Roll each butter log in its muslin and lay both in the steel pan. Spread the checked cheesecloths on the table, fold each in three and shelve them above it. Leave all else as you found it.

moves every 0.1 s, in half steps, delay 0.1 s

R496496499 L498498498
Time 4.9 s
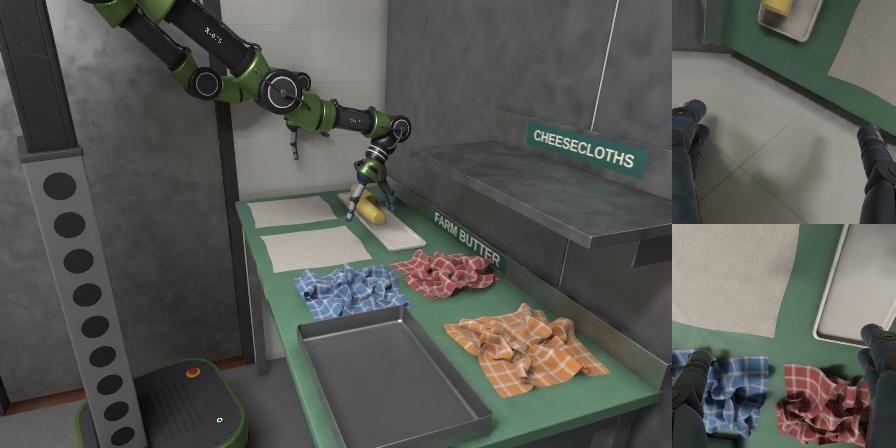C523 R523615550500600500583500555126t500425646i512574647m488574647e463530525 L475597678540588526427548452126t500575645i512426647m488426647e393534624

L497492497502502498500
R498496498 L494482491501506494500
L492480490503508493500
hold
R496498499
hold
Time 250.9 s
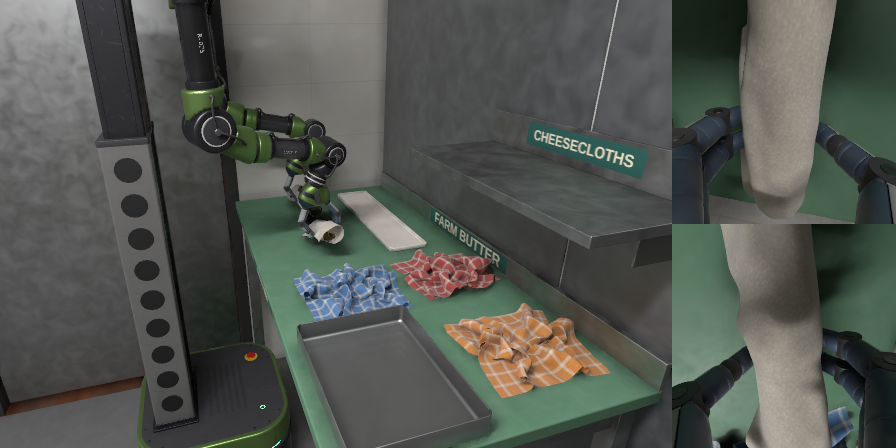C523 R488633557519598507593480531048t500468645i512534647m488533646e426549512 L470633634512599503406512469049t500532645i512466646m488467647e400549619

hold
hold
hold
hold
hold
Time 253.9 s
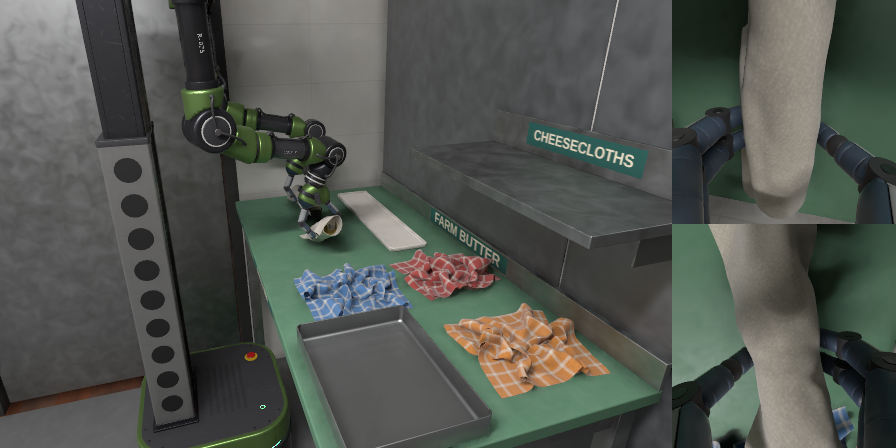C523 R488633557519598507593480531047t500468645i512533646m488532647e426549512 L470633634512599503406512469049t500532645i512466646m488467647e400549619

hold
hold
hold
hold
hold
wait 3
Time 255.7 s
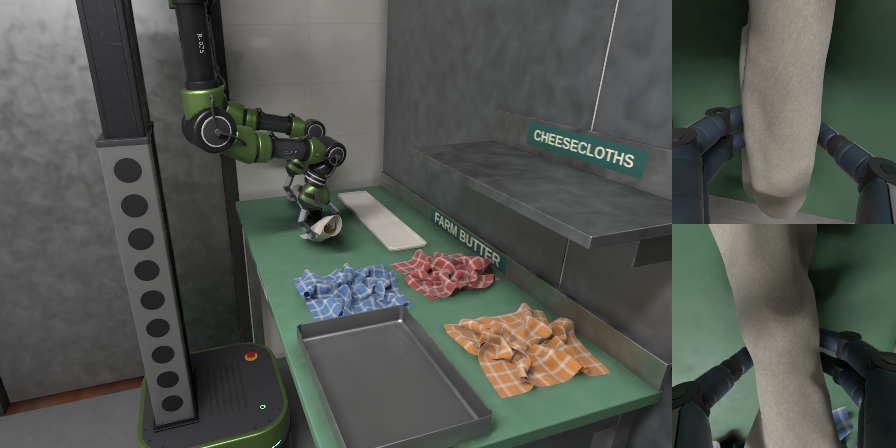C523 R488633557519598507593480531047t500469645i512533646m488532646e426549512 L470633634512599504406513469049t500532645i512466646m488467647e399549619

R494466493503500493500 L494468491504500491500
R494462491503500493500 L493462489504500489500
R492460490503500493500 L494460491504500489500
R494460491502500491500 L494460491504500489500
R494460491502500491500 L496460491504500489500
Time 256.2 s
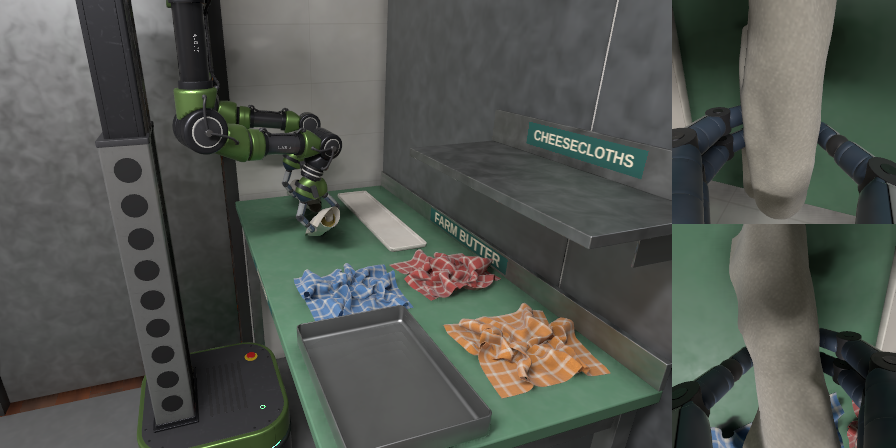C523 R488626556524597508592475531047t500468645i512533646m488532646e421549509 L469627632518598506407519469049t500532645i512466646m488467647e393549618

R494460493502500491500 L495462489504500489500
R494462491503502493500 L495462489504500489500
R494468493503502493500 L494468491504500491500
R494476493 L494474493503500493500
R497484497501500496500 L497484497501500496500
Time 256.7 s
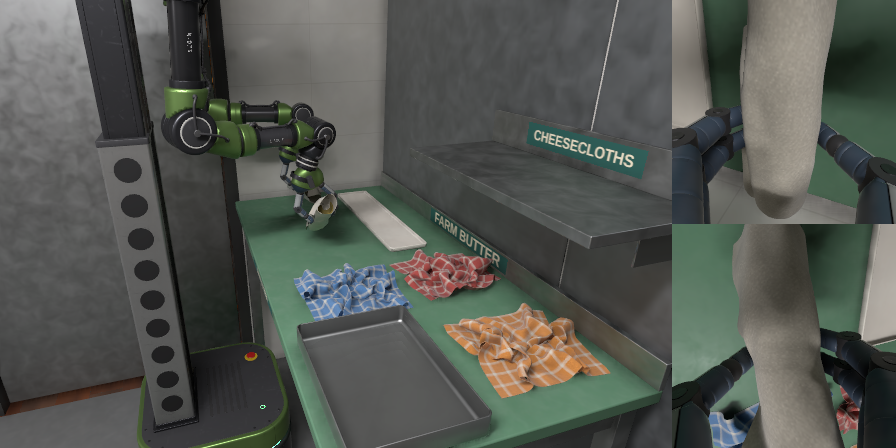C523 R487618554529595510590469529047t500468645i512533646m488532646e416548506 L469619630526596508409527470049t500532645i512466646m488467647e386549617

hold
hold
hold
hold
hold
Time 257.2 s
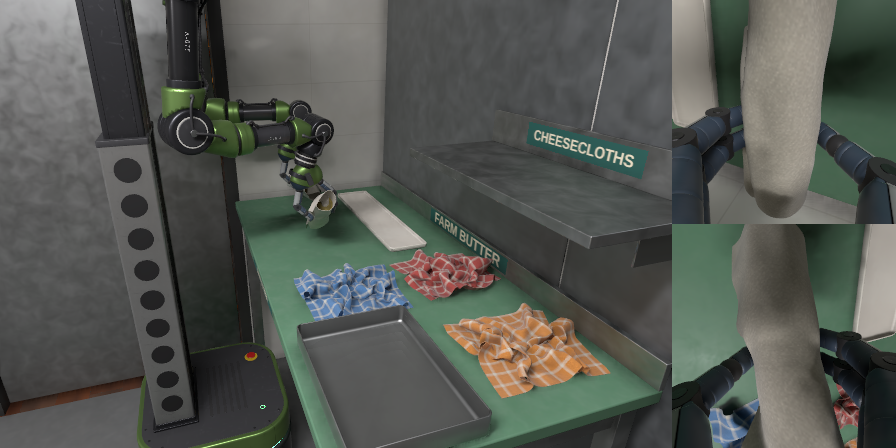C523 R487617554531595510590467529047t500468645i512533646m488532646e415548505 L469617630528596509409529470049t500532645i512466646m488467647e385549616

hold
hold
hold
hold
hold
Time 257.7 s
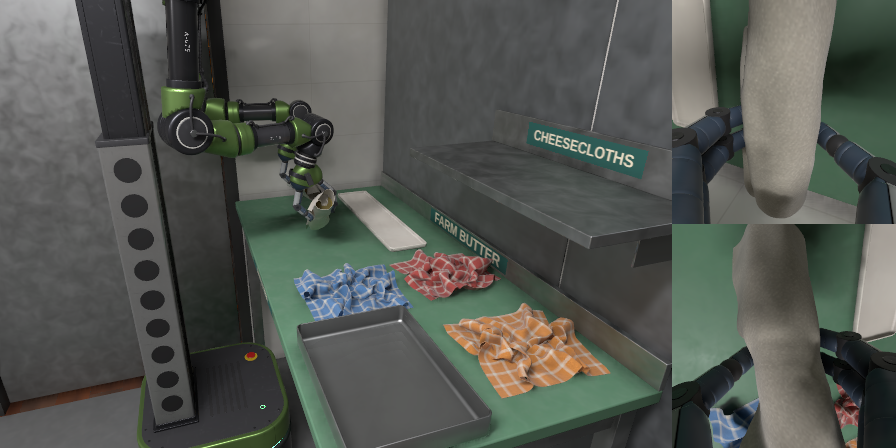C523 R487617554531595510590467529047t500468645i512533646m488532646e415548505 L469617630528596509409529470049t500532645i512466646m488467647e385549616

hold
hold
hold
hold
hold
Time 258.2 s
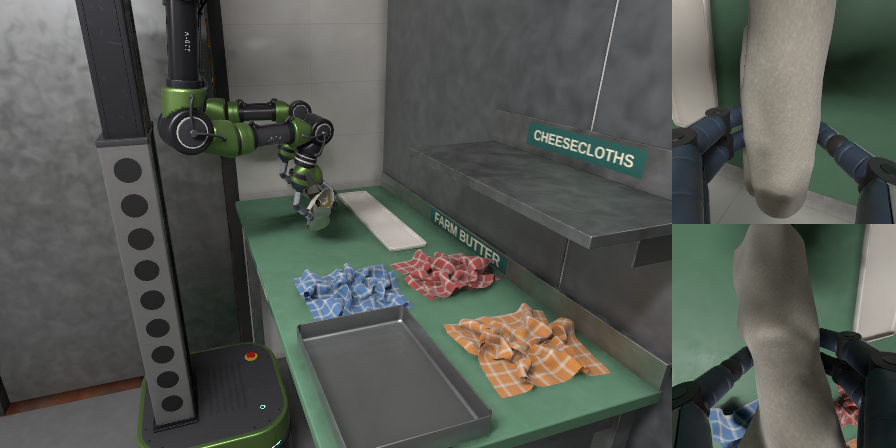C523 R487617554531595510590467529047t500468645i512533646m488531646e415548505 L469617630528596509409529470049t500532645i512466646m488467647e385549616

hold
L498496498
hold
hold
R498502498
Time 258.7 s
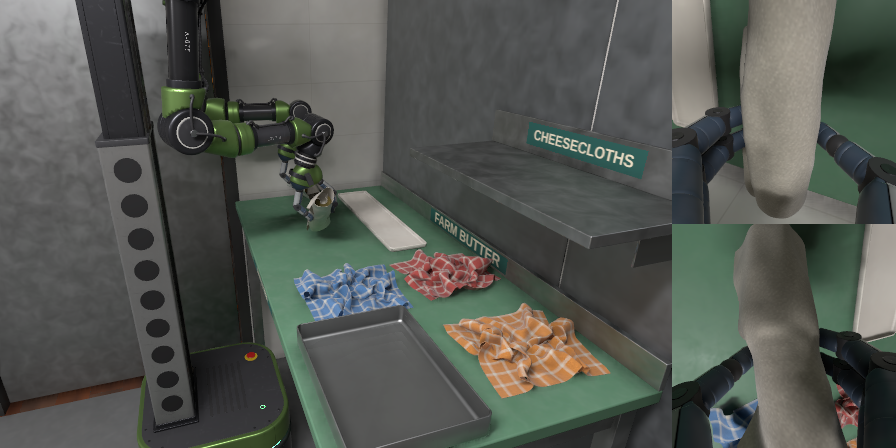C523 R487617554531595510590467529047t500468645i512533646m488532646e415548505 L469617630528596509409529470049t500532645i512466646m488467647e385549616

R498508498500500502500
R498518500499500504500
R500526500497500507500
R502532502498500509500
R502534500498500509500
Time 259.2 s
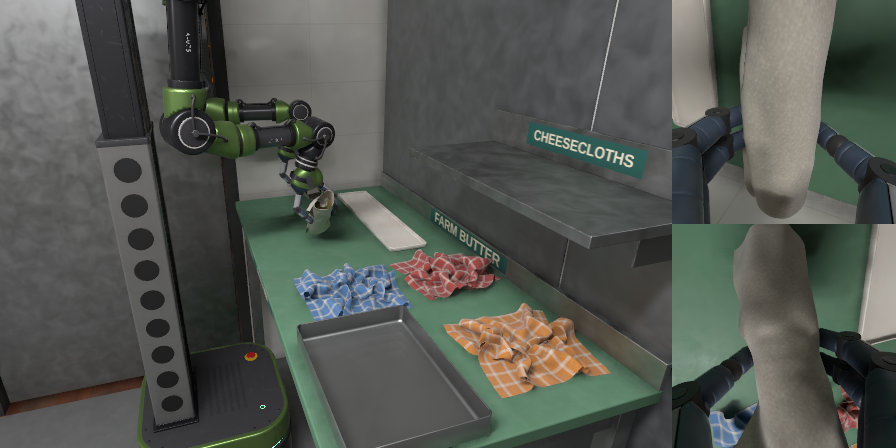C523 R487620554529595510591470530046t500468645i512533646m488531646e416548506 L469617630528596509409529470049t500532645i512466646m488467647e385549616

R500534500498500509500
R500534500498500509500
R500534500498500509500
R500534500498500509500
R500534502498500509500
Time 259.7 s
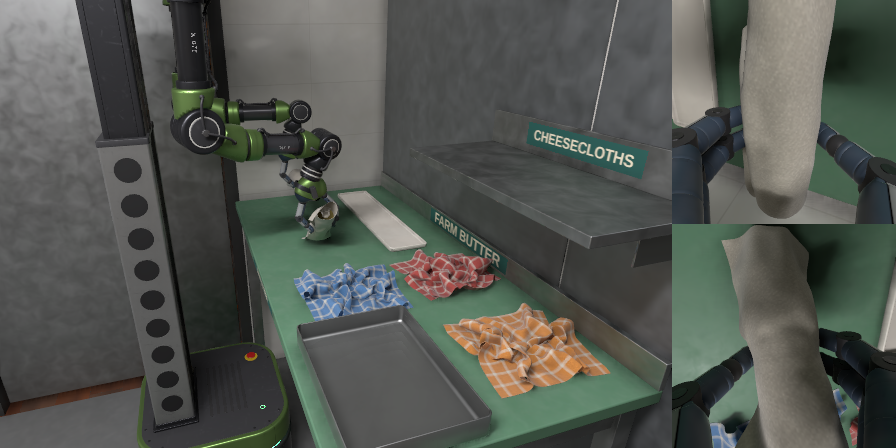C523 R487628554522597508592476530046t500468645i512533646m488531646e421549509 L469617630528596509409529470049t500532645i512466646m488467647e385549616

R500536500496500509500
R502536500496500509500
R500536500496500509500
R500532500497500507500
R500526500
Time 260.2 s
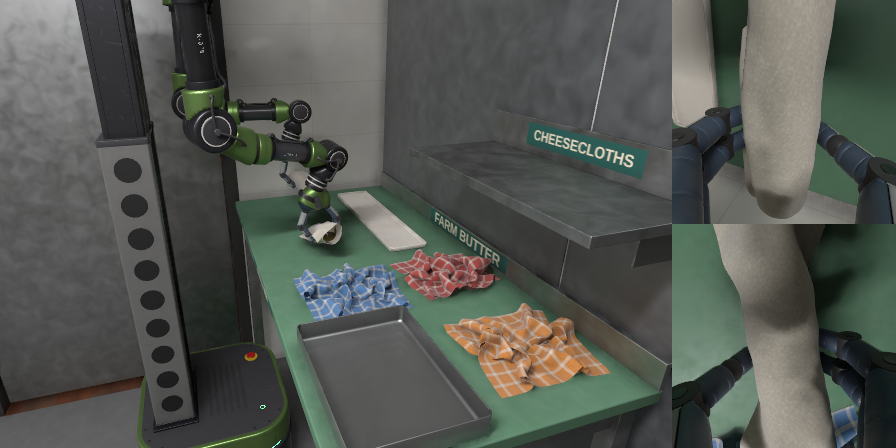C523 R488636554516599505594483531046t500469644i512533646m488531647e427549513 L469617630528596509409529470049t500532645i512466647m488467647e385549616

R500516500498500502500t500521494
hold
hold
hold
hold
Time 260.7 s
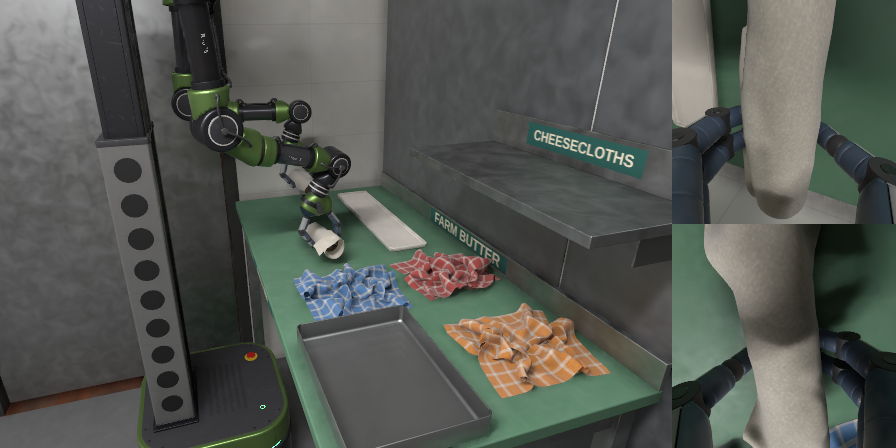C523 R488639554513599505594486531044t500470644i512532646m488531647e429549515 L469617630528596509409529470049t500532645i512466647m488467647e385549616

hold
R498500500
hold
hold
hold
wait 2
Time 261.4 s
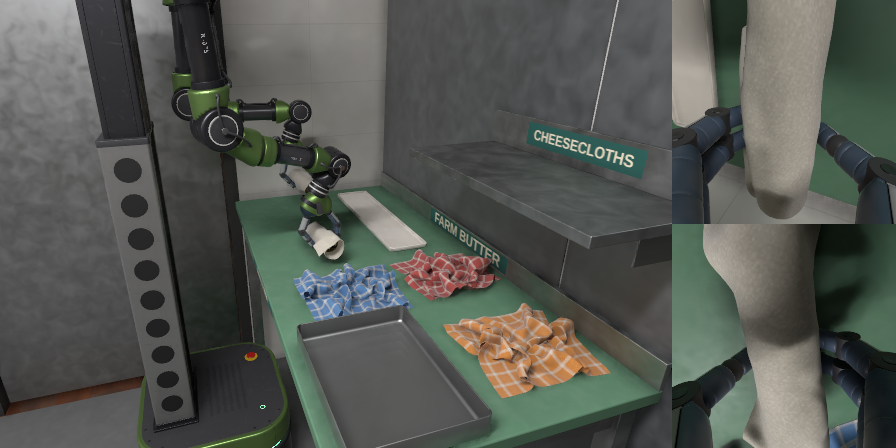C523 R488640554513599505594486531044t500470644i512532646m488531647e430549515 L469617630528596509409529470049t500532645i512466647m488467647e385549616

hold
hold
hold
hold
hold
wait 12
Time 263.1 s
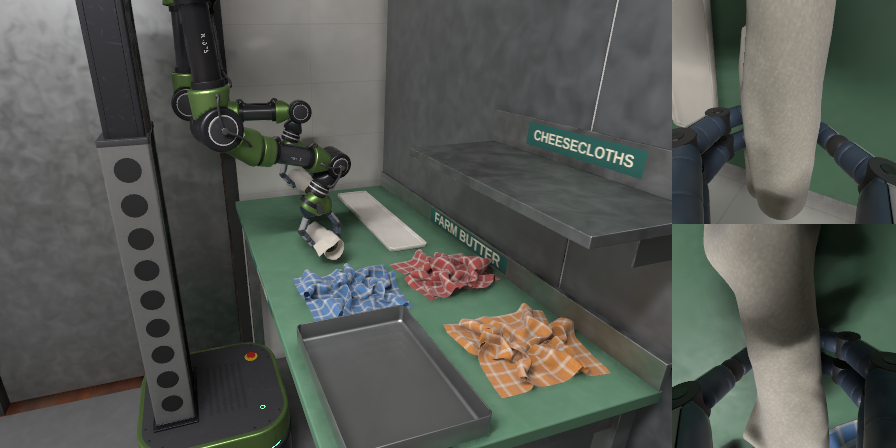C523 R488640554513599505594486531044t500470644i512532646m488531647e430549515 L469617630528596509409529470049t500532645i512466647m488467647e385549616

hold
hold
hold
hold
hold
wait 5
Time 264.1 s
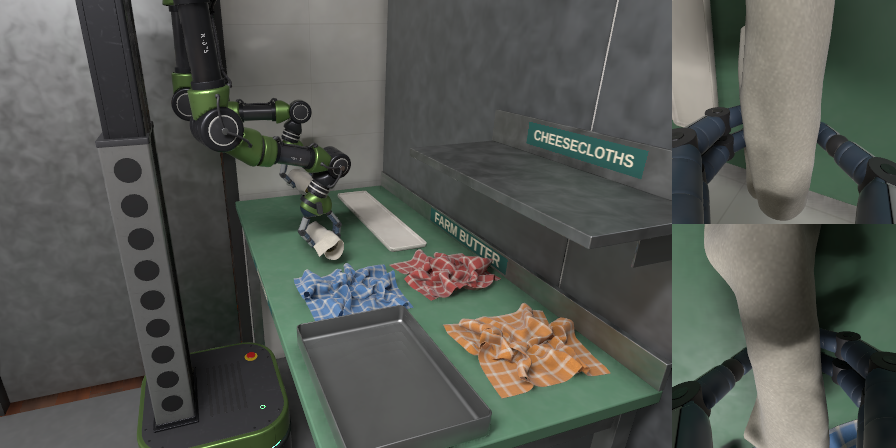C523 R488640554513599505594486531044t500470644i512532646m488531647e430549515 L469617630528596509409529470049t500532645i512465647m488467647e385549616

hold
hold
hold
hold
hold
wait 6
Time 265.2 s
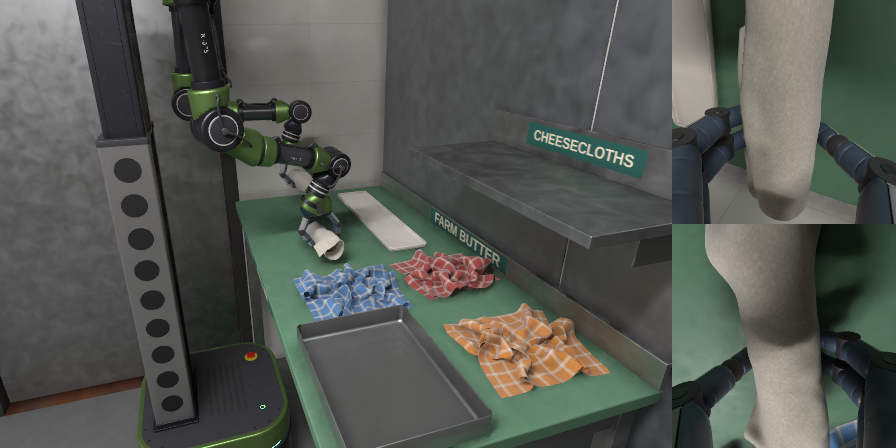C523 R488640554513599505594486531044t500470644i512532646m488531647e430549515 L469617630528596509409529470049t500532645i512465647m488467647e385549616

hold
hold
hold
hold
hold
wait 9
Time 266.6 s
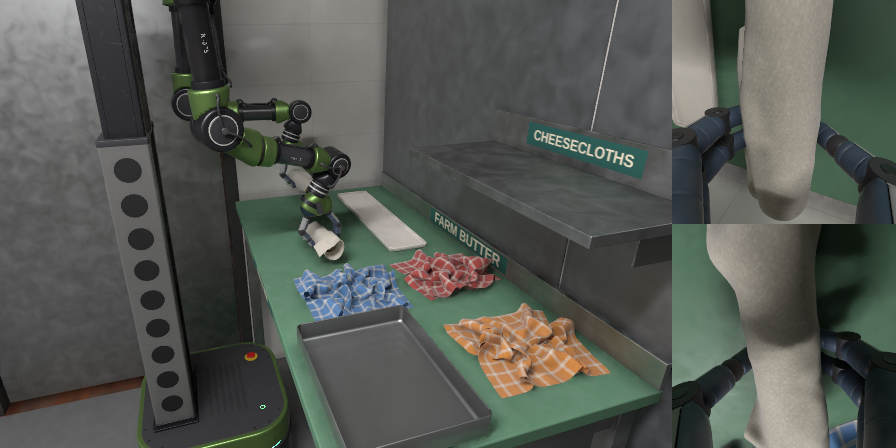C523 R488640554513599505594486531044t500470644i512532646m488531647e430549515 L469617630528596509409529470049t500532645i512465647m488467647e385549616

hold
hold
hold
hold
hold
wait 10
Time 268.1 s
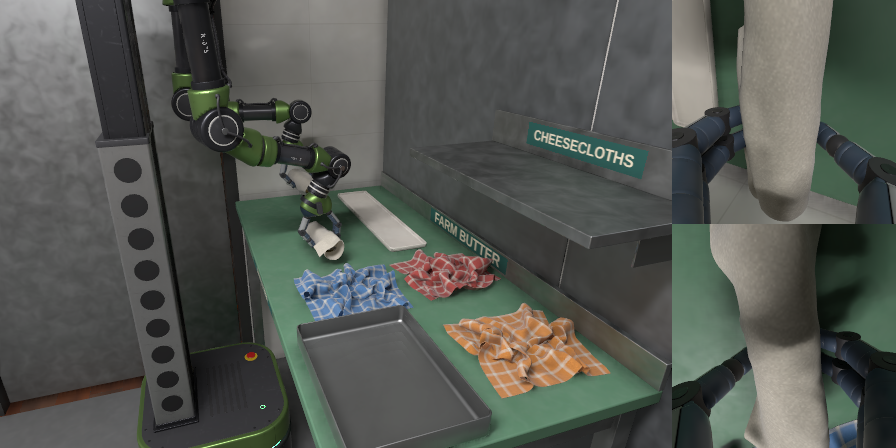C523 R488640554513599505594486531044t500470644i512532646m488531647e430549515 L469617630528596509409529470049t500532645i512465647m488467647e385549616

hold
R498500498
R498502498t500520494i500482496
R498504498t500515497i500487498m500488498
Rt500504500i500495500m500496499
Rt500496501i500501501m500502500
R498500500t500495501i500502501m500503500
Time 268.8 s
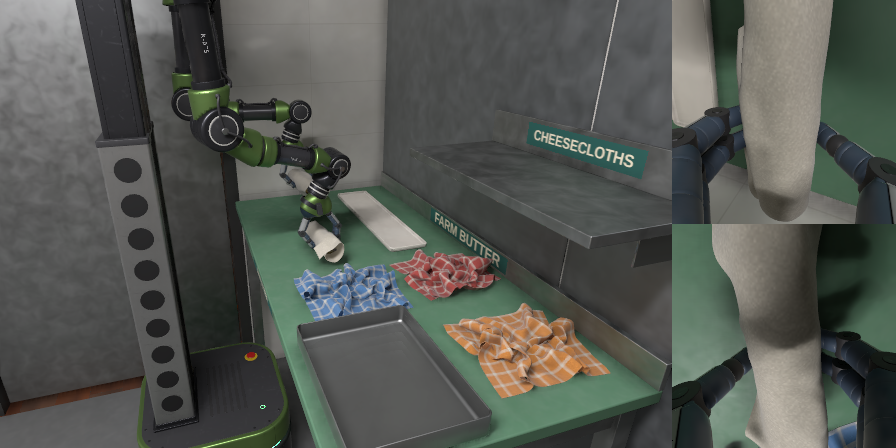C523 R488640554513599505594486531045t500470645i512532646m488531647e430549515 L469617630528596509409529470049t500532645i512465647m488467647e385549616

Rt500495500i500502500
Rm500502500
Rt500499500m500501500
Rt500501500
Ri500499500
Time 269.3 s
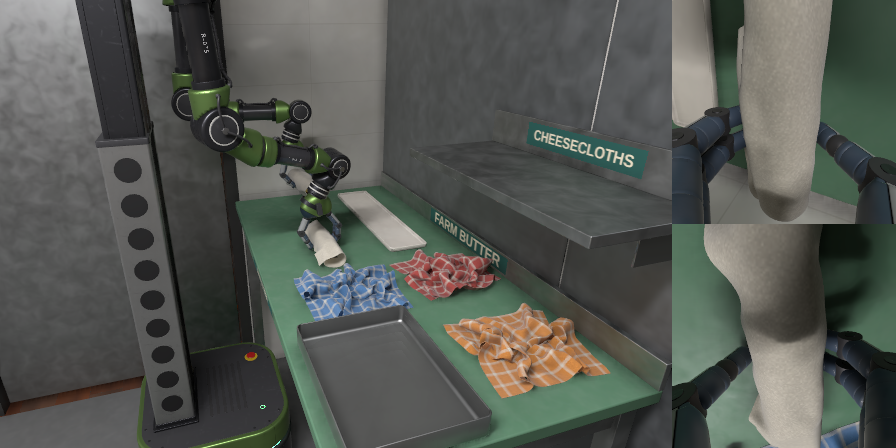C523 R488640554513599504594486531054t500464645i512535647m488535647e430549515 L469617630528596509409529470049t500532645i512465647m488467647e385549616

Rm500499500
Rt500494500i500506500m500506500
Rt500488500i500512500m500512500
Ri500511500m500511500
hold
hold
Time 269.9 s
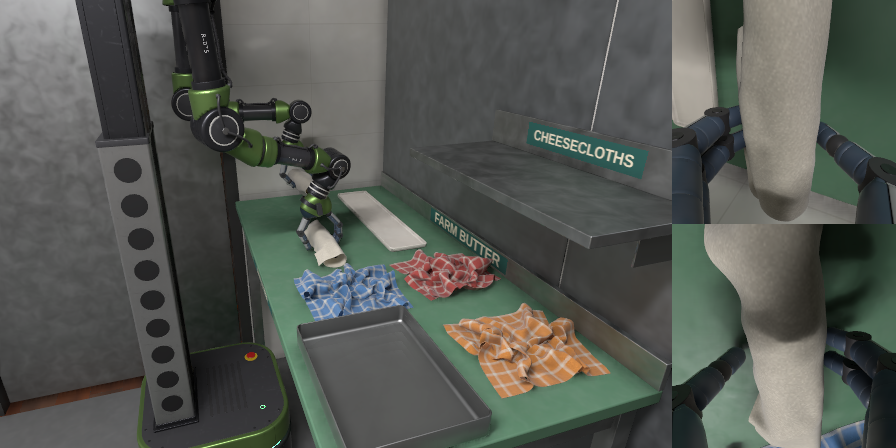C523 R488640554513599504594486531071t500455645i512543647m488543647e430549515 L469617630528596509409529470049t500532645i512465647m488467647e385549616

hold
hold
hold
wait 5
R498482498502500498500
R498462498503500493500
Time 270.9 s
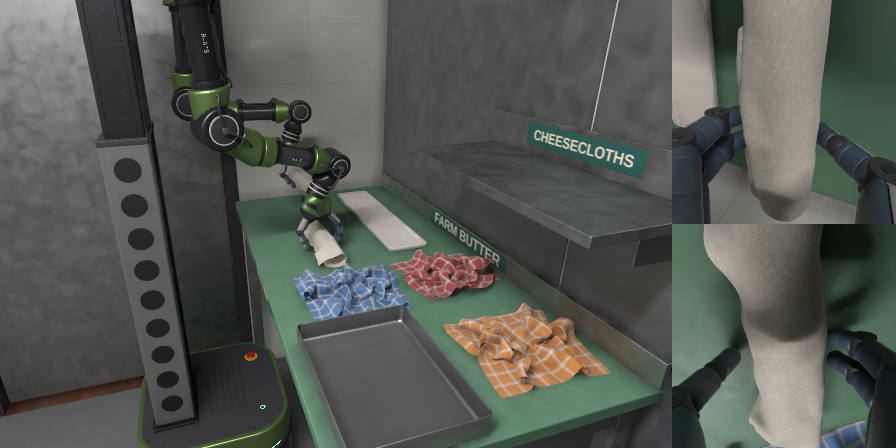C523 R488640554513599504594486531076t500453645i512546647m488546647e430549515 L469617630528596509409529470049t500532645i512465647m488467647e385549616

R498438498505500487500
R495422497506500480500
R496416493507500478500 L498496498502500498500
R497416486507500478500i500501500m500501500 L498496498501500496500
R501420475507500478500 L499494496503500495500
